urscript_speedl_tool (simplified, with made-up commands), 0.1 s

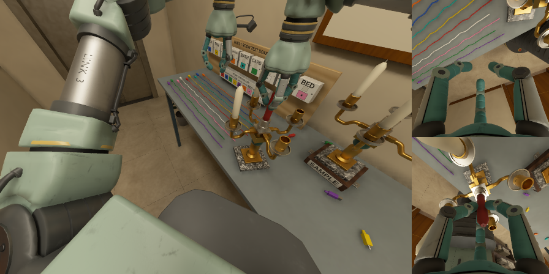R 187 219 338, 3 100 -2, 71 -4 -70, 17, tips 0 -14 146, 16 9 146, -14 9 147. L 44 187 520, -3 100 -1, 50 1 -86, 36, tips 0 26 147, 22 -13 146, -22 -13 147. Base. Camera 498, 0 73 68, 100 0 0

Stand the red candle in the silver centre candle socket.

right: speedl(in_tool([0.000, 0.000, 0.000, 0.00, 0.00, 0.00]), a=5)
right: rq_move(215)
right: set_thumb([0.000, -0.017, 0.002])
right: set_index([0.012, 0.008, 0.002])
right: set_middle([-0.012, 0.008, 0.001])
left: speedl(in_tool([0.000, 0.000, 0.000, 0.00, 0.00, 0.00]), a=5)
left: rq_move(191)
left: set_thumb([0.000, 0.000, 0.000])
left: set_index([0.000, 0.000, 0.000])
left: set_middle([0.000, 0.000, 0.000])
set_base([0.000, 0.000, 0.00])
